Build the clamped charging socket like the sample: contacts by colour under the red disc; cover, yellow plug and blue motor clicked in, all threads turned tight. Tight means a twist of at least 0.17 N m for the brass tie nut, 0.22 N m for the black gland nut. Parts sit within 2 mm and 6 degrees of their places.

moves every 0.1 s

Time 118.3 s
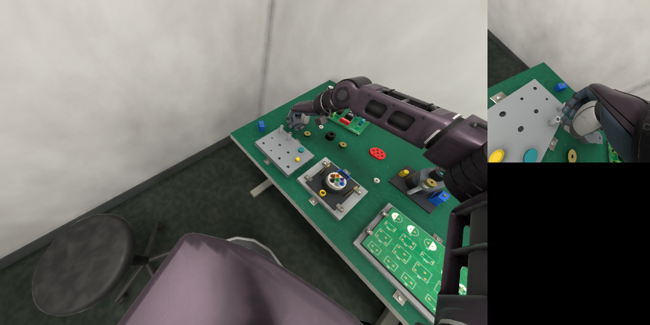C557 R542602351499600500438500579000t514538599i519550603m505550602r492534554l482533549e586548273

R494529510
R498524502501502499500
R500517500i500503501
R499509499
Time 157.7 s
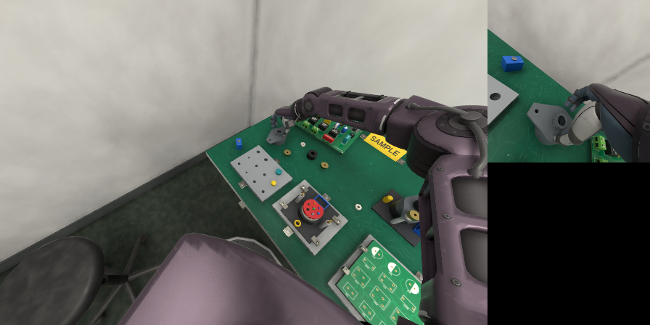C557 R532613359500600499449500586044t513511605i520567605m505567605r492534556l482533550e571543283

R500513500t500502500i500497500m500497500r500499500l501500500
Rt500504499i500496499m500496499
R499502499t502523494i499486498m500487497r500500498l500500499
Rt500499500i500501500m500500501r499500500l500501500
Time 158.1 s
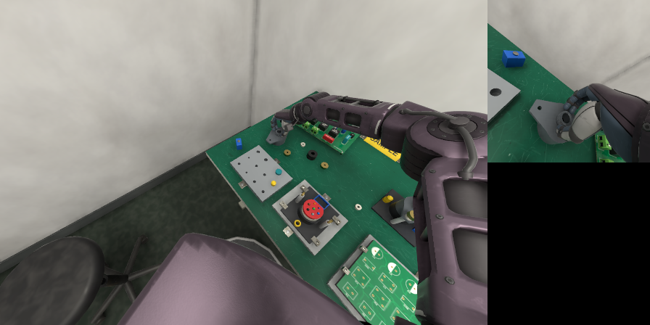C557 R533615359500600499449500586021t514525603i519558604m505558604r492534554l482533549e571546284

Ri500503501m500503501l500500501
Rt499487502i501507501m500507502r500500501l500500501
Rt499494500i500502500m500503500
Rt500506500i500494500m500495500
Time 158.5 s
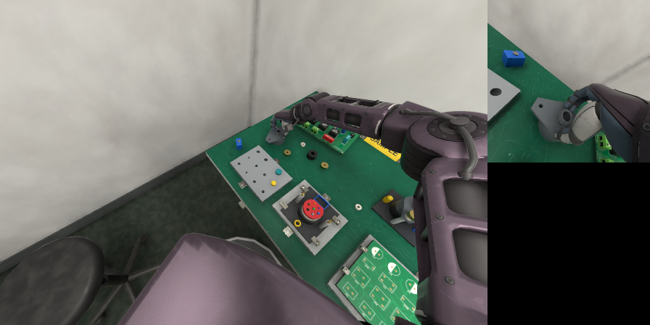C557 R533615359500600499449500586038t512514604i520564605m505565605r492534555l482533550e571546284

Rt500507500i500494500
Ri500495500
Rt500504500i500494500m500495500
Rt500504500i500494500m500495500
